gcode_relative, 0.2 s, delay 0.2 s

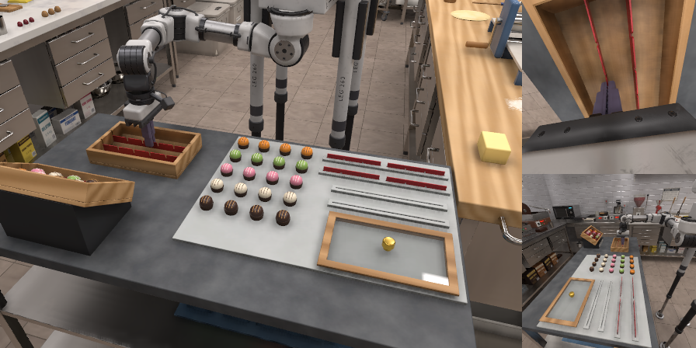R 644 -248 31, -2 -1 -100, 100 9 -2, 1. Base. Camera 1403 371 603, -75 -30 -59, -37 93 0

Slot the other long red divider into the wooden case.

G91 G1 X0.0 Y0.0 Z0.0 A0.0 B0.0 C0.0 S13.0
